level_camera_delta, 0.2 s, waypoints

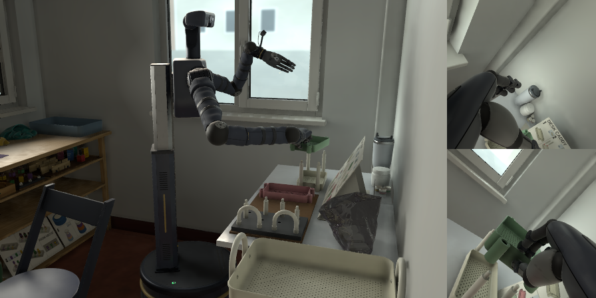R 354 460 1817, 30 80 52, 34 -60 73, 0, tips 18 43 122, 21 59 123, 5 57 122, -10 40 66, -22 39 60. L 327 107 2204, 48 33 -82, -79 -25 -56, 96, tips 15 12 123, 21 -106 124, 4 -106 125, -13 -107 122, -28 -104 102. Base. Camera 690, 0 25 97, 100 0 0

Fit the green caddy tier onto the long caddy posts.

R530501522500484499500t502520490i499488495m500491494r500500500l500500500 L500500500500500500500 B500500500
